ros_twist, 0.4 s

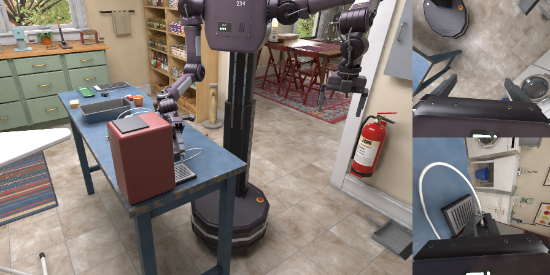R 589 -41 93, 64 58 -50, 29 42 86, 24. L 393 472 260, 0 0 -100, 0 100 0, 110. Base. Camera 1376 367 612, -82 -32 -46, -37 93 1

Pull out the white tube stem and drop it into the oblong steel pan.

right_twist: {linear: {x: 0.002, y: 0.001, z: 0.000}, angular: {x: 0.00, y: 0.00, z: 0.00}}
right_gripper: {position: 0.000}
left_twist: {linear: {x: 0.000, y: 0.000, z: 0.000}, angular: {x: 0.00, y: 0.00, z: 0.00}}
left_gripper: {position: 0.110}
cmd_vel: {linear: {x: 0.000, y: 0.000}, angular: {z: 0.000}}
